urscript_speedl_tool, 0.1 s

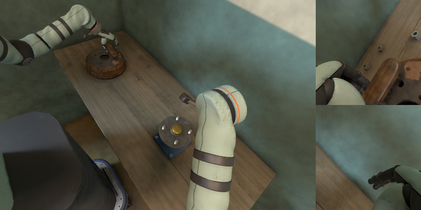R 206 408 231, 0 100 0, 79 0 62, 81, tips 13 -10 103, 18 89 104, 3 90 105. L -201 539 721, 0 100 0, -95 0 -32, 20, tips 19 -23 104, 16 -57 105, 3 -54 104. Base. Camera 632, 8 82 57, 100 -10 0

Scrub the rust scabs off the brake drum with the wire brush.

speedl(in_tool([0.005, 0.002, 0.000, 0.00, 0.00, 0.00]), a=5) # right
rq_move(0) # right
set_thumb([0.000, 0.000, 0.000]) # right
set_index([0.000, 0.000, 0.000]) # right
set_middle([0.000, 0.000, 0.000]) # right
speedl(in_tool([-0.014, -0.010, 0.002, 0.00, 0.00, 0.00]), a=5) # left
rq_move(240) # left
set_thumb([0.000, 0.000, 0.000]) # left
set_index([0.000, 0.000, 0.000]) # left
set_middle([0.000, 0.000, 0.000]) # left
set_base([0.000, 0.000, 0.00])
